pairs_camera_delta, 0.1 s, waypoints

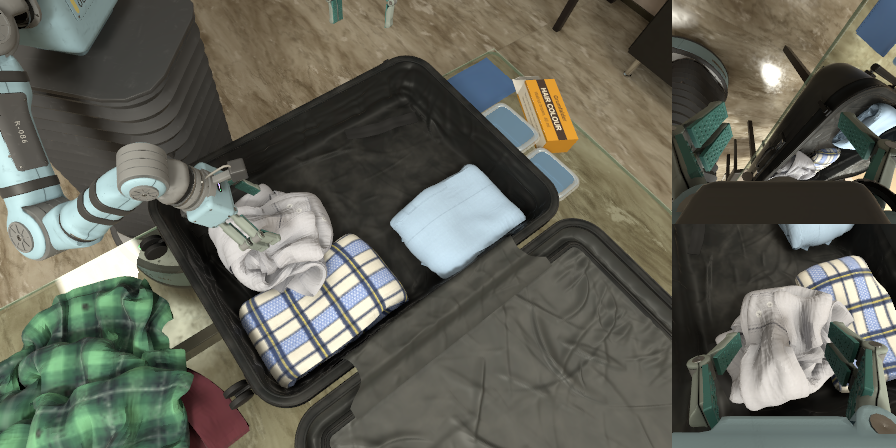R -132 -15 765, 53 23 82, 31 85 -44, 98. L 59 -457 1002, 4 77 63, 88 28 -39, 120. Camera 858, 3 -43 -90

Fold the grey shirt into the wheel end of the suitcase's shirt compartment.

R: position x=-3 y=-12 z=-30 rotation rx=+0.8 ry=-1.0 rz=-0.1 grip=+21 | L: position x=+0 y=+0 z=+0
